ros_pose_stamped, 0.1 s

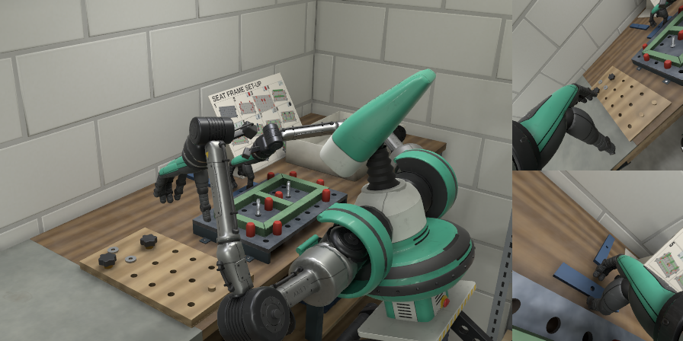R 651 -163 27, 4 0 -100, 100 -1 4, 41, tips 15 18 124, 23 75 125, 7 74 125, -10 40 66, -21 39 59. L 359 382 270, 0 0 -100, -97 24 0, 96, tips 15 12 123, 21 -106 124, 4 -106 125, -13 -107 122, -28 -104 102. Base. Camera -371 1155 804, 54 -74 -40, -81 -59 1
right_pose: {position: {x: 0.6508, y: -0.1628, z: 0.0271}, orientation: {x: 0.712, y: 0.702, z: 0.013, w: 0.014}}
right_gripper: {position: 0.0410}
right_thumb: {thumb_x: 0.0148, thumb_y: 0.0185, thumb_z: 0.1240}
right_index: {index_x: 0.0234, index_y: 0.0746, index_z: 0.1254}
right_middle: {middle_x: 0.0067, middle_y: 0.0744, middle_z: 0.1251}
right_ring: {ring_x: -0.0097, ring_y: 0.0399, ring_z: 0.0660}
right_little: {little_x: -0.0212, little_y: 0.0388, little_z: 0.0594}
left_pose: {position: {x: 0.3588, y: 0.3819, z: 0.2699}, orientation: {x: 0.616, y: -0.788, z: 0.002, w: 0.000}}
left_gripper: {position: 0.0960}
left_thumb: {thumb_x: 0.0151, thumb_y: 0.0120, thumb_z: 0.1231}
left_index: {index_x: 0.0211, index_y: -0.1057, index_z: 0.1242}
left_middle: {middle_x: 0.0040, middle_y: -0.1062, middle_z: 0.1253}
left_ring: {ring_x: -0.0125, ring_y: -0.1069, ring_z: 0.1215}
left_little: {little_x: -0.0281, little_y: -0.1044, little_z: 0.1022}
base: {forward: 0.0000, left: 0.0000, turn_left: 0.000}

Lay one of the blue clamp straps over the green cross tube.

right_pose: {position: {x: 0.6510, y: -0.1627, z: 0.0207}, orientation: {x: 0.712, y: 0.701, z: 0.012, w: 0.014}}
right_gripper: {position: 0.0409}
right_thumb: {thumb_x: 0.0149, thumb_y: 0.0178, thumb_z: 0.1243}
right_index: {index_x: 0.0234, index_y: 0.0740, index_z: 0.1253}
right_middle: {middle_x: 0.0067, middle_y: 0.0745, middle_z: 0.1251}
right_ring: {ring_x: -0.0098, ring_y: 0.0398, ring_z: 0.0660}
right_little: {little_x: -0.0211, little_y: 0.0388, little_z: 0.0592}
left_pose: {position: {x: 0.3587, y: 0.3817, z: 0.2700}, orientation: {x: 0.616, y: -0.788, z: 0.003, w: 0.000}}
